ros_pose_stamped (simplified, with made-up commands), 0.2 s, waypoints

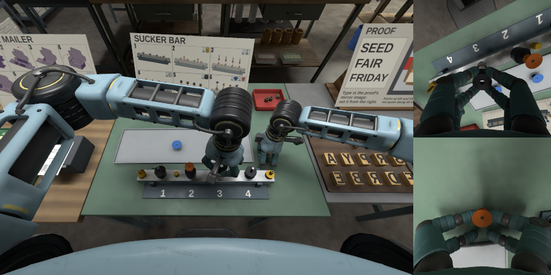R 410 -212 -8, 0 -1 -100, -99 13 0, 13, tips 18 -14 109, 19 15 109, -19 15 109, -19 -14 109. L 310 -43 121, 0 0 -100, 41 91 0, 8, tips 18 12 130, 19 -12 130, -19 -11 130, -19 12 130. Base. Head 0 57. Camera 123 -1 561, 54 0 -84, 0 -100 0
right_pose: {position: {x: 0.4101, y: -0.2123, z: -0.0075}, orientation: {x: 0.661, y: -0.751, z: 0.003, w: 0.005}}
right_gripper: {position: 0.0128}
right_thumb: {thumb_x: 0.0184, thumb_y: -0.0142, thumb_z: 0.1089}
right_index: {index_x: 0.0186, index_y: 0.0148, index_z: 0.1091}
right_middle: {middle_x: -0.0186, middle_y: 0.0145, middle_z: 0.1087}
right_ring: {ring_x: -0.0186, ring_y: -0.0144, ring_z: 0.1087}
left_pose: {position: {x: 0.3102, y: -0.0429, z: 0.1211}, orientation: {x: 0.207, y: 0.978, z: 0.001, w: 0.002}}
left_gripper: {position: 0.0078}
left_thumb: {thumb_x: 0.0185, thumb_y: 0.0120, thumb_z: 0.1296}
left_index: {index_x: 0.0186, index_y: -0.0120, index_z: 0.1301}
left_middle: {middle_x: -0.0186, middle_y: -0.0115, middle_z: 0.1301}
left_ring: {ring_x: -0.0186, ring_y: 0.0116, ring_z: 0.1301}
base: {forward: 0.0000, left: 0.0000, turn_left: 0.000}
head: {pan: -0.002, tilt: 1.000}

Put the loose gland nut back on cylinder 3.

right_pose: {position: {x: 0.4095, y: -0.2124, z: -0.0092}, orientation: {x: 0.661, y: -0.751, z: 0.004, w: 0.006}}
right_gripper: {position: 0.0055}
right_thumb: {thumb_x: 0.0184, thumb_y: -0.0104, thumb_z: 0.1063}
right_index: {index_x: 0.0186, index_y: 0.0085, index_z: 0.1050}
right_middle: {middle_x: -0.0186, middle_y: 0.0088, middle_z: 0.1052}
right_ring: {ring_x: -0.0186, ring_y: -0.0087, ring_z: 0.1051}
left_pose: {position: {x: 0.3101, y: -0.0428, z: 0.1102}, orientation: {x: 0.207, y: 0.978, z: 0.001, w: 0.001}}
left_gripper: {position: 0.0000}
left_thumb: {thumb_x: 0.0175, thumb_y: 0.0073, thumb_z: 0.1284}
left_index: {index_x: 0.0221, index_y: -0.0037, index_z: 0.1271}
left_middle: {middle_x: -0.0146, middle_y: -0.0037, middle_z: 0.1272}
left_ring: {ring_x: -0.0146, ring_y: 0.0033, ring_z: 0.1267}
base: {forward: 0.0000, left: 0.0001, turn_left: 0.000}
head: {pan: -0.004, tilt: 1.000}
